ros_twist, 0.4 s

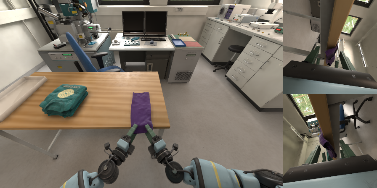R 439 -33 -9, 88 48 -7, -6 -4 -100, 64. L 444 35 -11, 88 -47 -7, 6 -4 100, 65. Base. Head 0 45. Camera 194 0 517, 71 0 -70, 0 -100 0

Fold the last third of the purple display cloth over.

right_twist: {linear: {x: -0.001, y: 0.000, z: 0.023}, angular: {x: 0.01, y: 0.01, z: 0.00}}
right_gripper: {position: 0.036}
left_twist: {linear: {x: -0.002, y: 0.000, z: 0.022}, angular: {x: 0.00, y: 0.00, z: 0.00}}
left_gripper: {position: 0.036}
cmd_vel: {linear: {x: 0.000, y: 0.000}, angular: {z: 0.000}}
head: {pan: 0.00, tilt: 0.00}
